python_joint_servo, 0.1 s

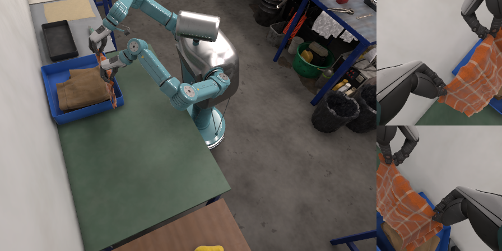R joints 142 32 -95 91 81 -72 51, 632 -113 1117, 24 0 -97, 95 21 23, 0, tips 14 39 125, 21 50 125, 4 48 126. L joints 131 24 -78 88 69 -84 54, 632 72 1117, 24 0 -97, -96 18 -24, 0, tips 16 -39 126, 21 -52 126, 4 -48 126. Torso joints 151. Base. Camera 706 906 1977, -30 -45 -84, -90 43 8
right.servo_j([2.486, 0.550, -1.654, 1.589, 1.417, -1.255, 0.885])
right.gripper.move(0.000)
right.move_thumb(0.014, 0.039, 0.125)
right.move_index(0.021, 0.050, 0.125)
right.move_middle(0.004, 0.048, 0.126)
left.servo_j([2.284, 0.426, -1.365, 1.544, 1.210, -1.470, 0.934])
left.gripper.move(0.000)
left.move_thumb(0.016, -0.039, 0.126)
left.move_index(0.021, -0.052, 0.126)
left.move_middle(0.004, -0.048, 0.126)
torso.move(0.151)
base.move(0.000, 0.000, 0.000)

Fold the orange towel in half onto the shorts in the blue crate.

right.servo_j([2.486, 0.550, -1.653, 1.589, 1.416, -1.255, 0.886])
right.move_thumb(0.019, 0.073, 0.108)
right.move_index(0.019, 0.029, 0.115)
right.move_middle(0.006, 0.035, 0.118)
left.servo_j([2.284, 0.427, -1.365, 1.546, 1.210, -1.470, 0.934])
left.move_thumb(0.020, -0.075, 0.108)
left.move_index(0.019, -0.030, 0.115)
left.move_middle(0.005, -0.036, 0.119)
base.move(0.012, -0.051, 0.000)
